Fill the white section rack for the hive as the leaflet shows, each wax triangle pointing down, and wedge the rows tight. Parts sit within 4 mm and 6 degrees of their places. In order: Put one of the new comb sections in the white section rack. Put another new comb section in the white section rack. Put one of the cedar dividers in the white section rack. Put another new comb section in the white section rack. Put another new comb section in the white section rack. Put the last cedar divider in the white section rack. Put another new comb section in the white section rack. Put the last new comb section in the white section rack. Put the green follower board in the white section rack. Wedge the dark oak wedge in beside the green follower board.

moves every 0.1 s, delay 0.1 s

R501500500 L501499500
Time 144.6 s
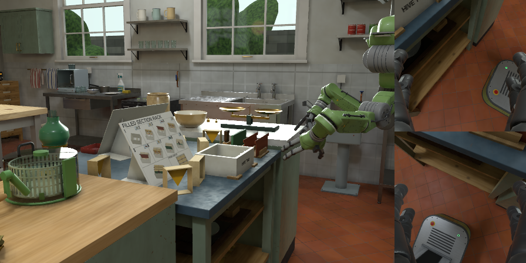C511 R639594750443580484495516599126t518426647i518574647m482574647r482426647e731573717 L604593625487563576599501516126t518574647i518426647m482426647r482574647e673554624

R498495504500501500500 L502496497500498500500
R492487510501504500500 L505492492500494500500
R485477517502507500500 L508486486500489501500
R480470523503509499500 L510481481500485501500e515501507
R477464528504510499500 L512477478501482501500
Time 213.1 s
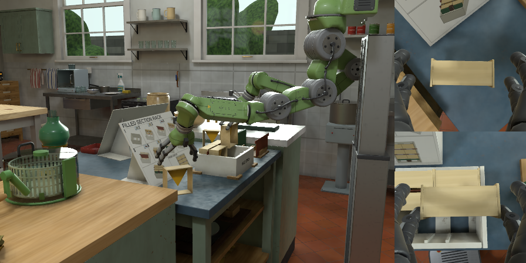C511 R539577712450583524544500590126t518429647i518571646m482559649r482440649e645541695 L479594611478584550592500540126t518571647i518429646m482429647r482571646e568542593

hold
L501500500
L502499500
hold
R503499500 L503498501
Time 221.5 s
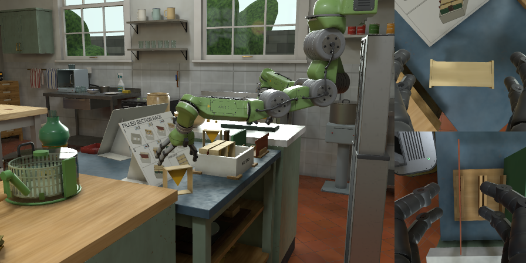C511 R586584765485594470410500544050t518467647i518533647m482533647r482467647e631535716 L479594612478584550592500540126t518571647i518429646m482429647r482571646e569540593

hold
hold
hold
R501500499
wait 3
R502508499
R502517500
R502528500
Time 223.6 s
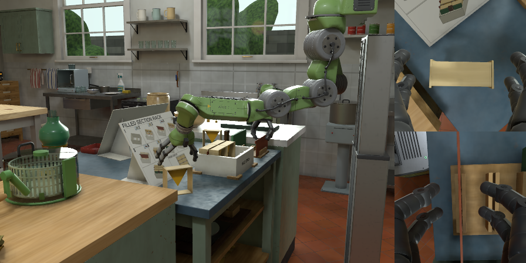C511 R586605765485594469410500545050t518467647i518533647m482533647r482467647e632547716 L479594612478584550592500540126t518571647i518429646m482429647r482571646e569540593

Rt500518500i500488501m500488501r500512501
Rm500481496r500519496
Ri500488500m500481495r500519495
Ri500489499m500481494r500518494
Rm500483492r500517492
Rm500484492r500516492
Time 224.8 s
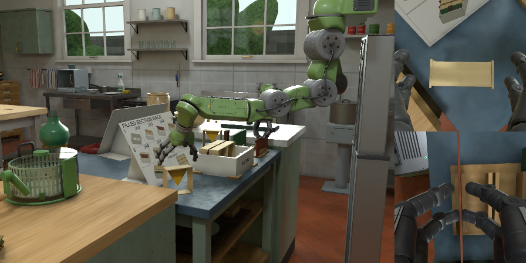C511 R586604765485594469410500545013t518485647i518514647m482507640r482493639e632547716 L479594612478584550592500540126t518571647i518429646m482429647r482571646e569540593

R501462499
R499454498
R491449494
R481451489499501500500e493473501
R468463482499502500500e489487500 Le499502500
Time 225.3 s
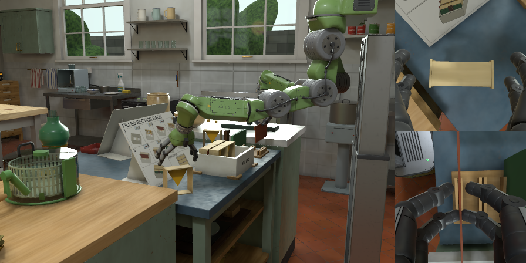C511 R582581762484594470411500545013t518485647i518514647m482507640r482493639e631534715 L479594612478584550592500540126t518571647i518429646m482429647r482571646e569540593

R458476477500503500500e486494500
R453488472499503500500
R451492471499503500500
R451495470499503500500
R452495470500504501500
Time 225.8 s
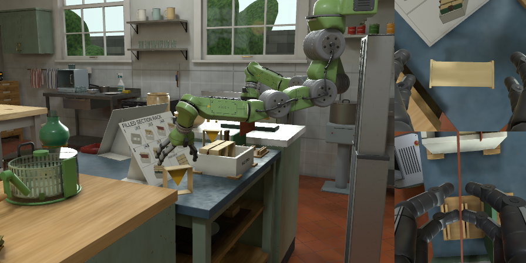C511 R558574749484594470413501550013t518485647i518514647m482507640r482493639e622532715 L479594612478584550592500540126t518571647i518429646m482429647r482571646e569540593

R454495468500504501500
R457495465500504501500
R462495459500504501500
R468495454500504501500
R478495449500504501500
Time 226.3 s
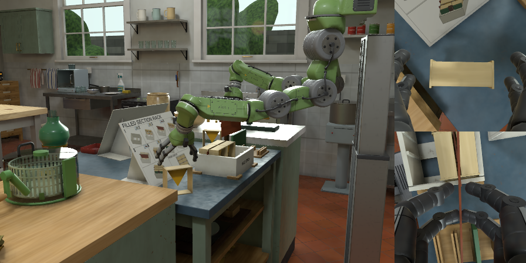C511 R537572730482594471417501555013t518485647i518514647m482507640r482493639e614531711 L479594612478584550592500540126t518571647i518429646m482429647r482571646e569540593

R490495445500504501500
R503495444499504501500
R513496445499503501500
R519497446499503500500
R521499448499502500500
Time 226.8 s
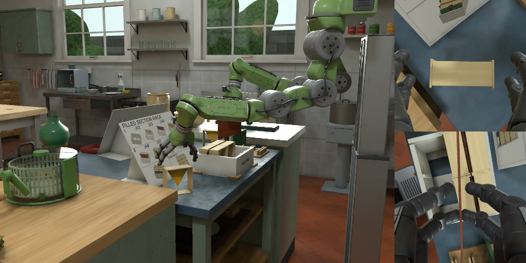C511 R538570701479594473421500561013t518485647i518514647m482507640r482493639e623534700 L479594612478584550592500540126t518571647i518429646m482429647r482571646e569540593

R517512459499502500500
R512525471
R507530485
R503526495
R502515500
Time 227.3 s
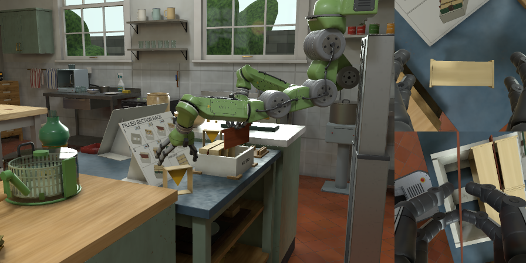C511 R543579688479594473422500562013t518485647i518514647m482507640r482493639e630539696 L479594612478584550592500540126t518571647i518429646m482429647r482571646e569540593

R502505501
hold
hold
hold
hold
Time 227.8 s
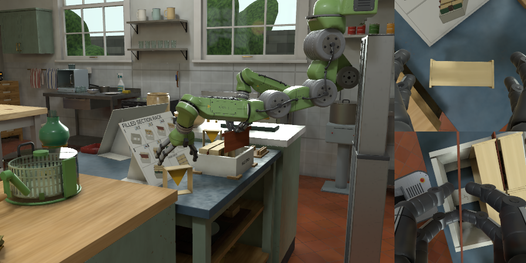C511 R543582688479594473422500562013t518485647i518514647m482507640r482493639e631541696 L479594612478584550592500540126t518571647i518429646m482429647r482571646e569540593

R501500501
hold
hold
R501499501
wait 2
R502508501 L502508502
R503516501e502511500 L503517503e500502501
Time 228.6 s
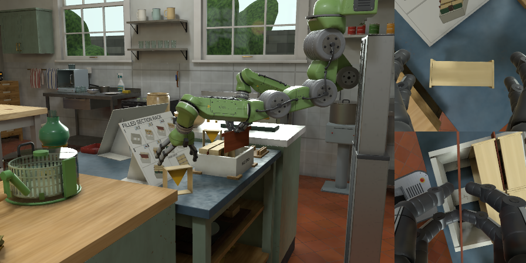C511 R543583688479594473422500562013t518485647i518514647m482507640r482493639e631541696 L479595612478584550592500540126t518571647i518429646m482429647r482571646e569540593

R503522501500498500500e501508500 L504521503e501508501
R502523500500495500500 L502516501
R502523500500492500500 L501510500
R502522500500491501500 L501503500
R502522500500491501500
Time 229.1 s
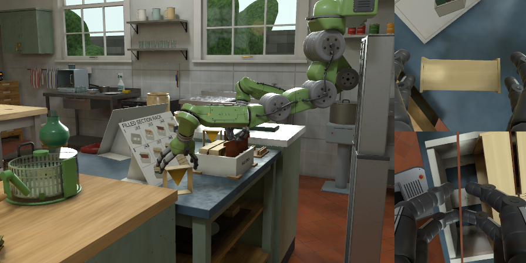C511 R544595688482594471416501554013t518485647i518514647m482507640r482493639e631546696 L479603612478584550592500540126t518571647i518429646m482429647r482571646e569543594

R502521500500491501500
R502519500500493500500
R502516500500496500500
R502510501
hold
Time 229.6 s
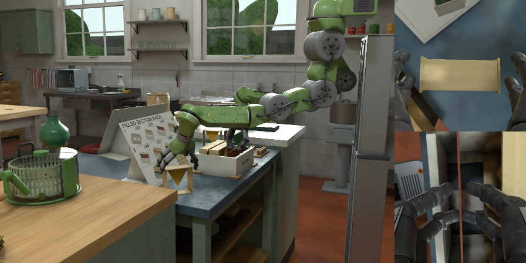C511 R544604688485594469411501545013t518485647i518514647m482507640r482493639e630549697 L479603612478584550592500540126t518571647i518429646m482429647r482571646e569543594

hold
hold
R501499500m500513503r500487503
hold
Rm500514503r500486503
R501500500500499500500m500508503r500493503
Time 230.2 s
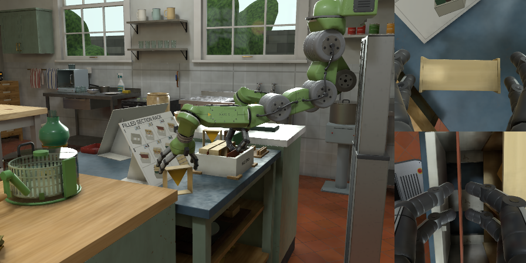C511 R544604688484594469411500545013t518485647i518514647m482518642r482482642e630549697 L479603612478584550592500540126t518571647i518429646m482429647r482571646e569543594

Rm500499503r500501503
Rm500495503r500506503
Rr500505502
Rm500496501
Rr500502501
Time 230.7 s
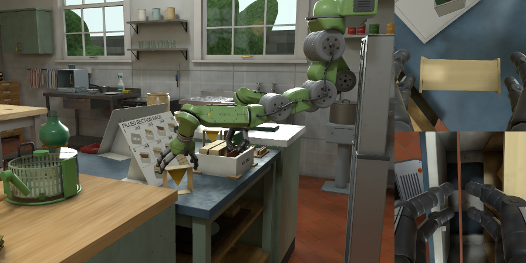C511 R544604688485594469411500545013t518485647i518514647m482516646r482484646e630549697 L479603612478584550592500540126t518571647i518429646m482429647r482571646e569543594

hold
hold
hold
R502492500t500498500i500503500m500502500r500498500e500493500 Le499493500
R502486500501500501500t500493500i500508500m500508500r500492500
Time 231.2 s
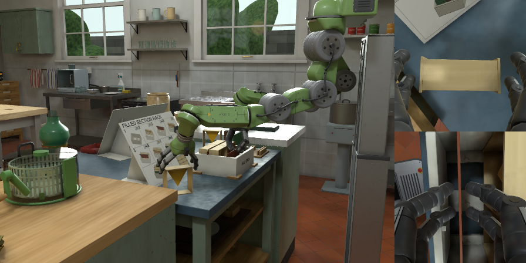C511 R544603688485594469411501545014t518485647i518515647m482515646r482485647e630548697 L479603612478584550592500540126t518571647i518429646m482429647r482571646e569542594

R503483499503500507500t500487500i500513500m500513500r500487500
R505486499506500512500t500484500i500517500m500517500r500483500
R505490499508500516500
R503497499508500517500
R501503501508500518500
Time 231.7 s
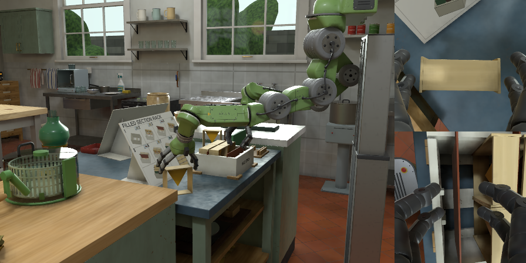C511 R545597688469592477412481544049t518467647i518532647m482532647r482468647e639548695 L479603612478584550592500540126t518571647i518429646m482429647r482571646e569541594

R497506502509500519500
R495507504509500519500
R494506504509500519500
R494505504509500519500
R493504504508500517500
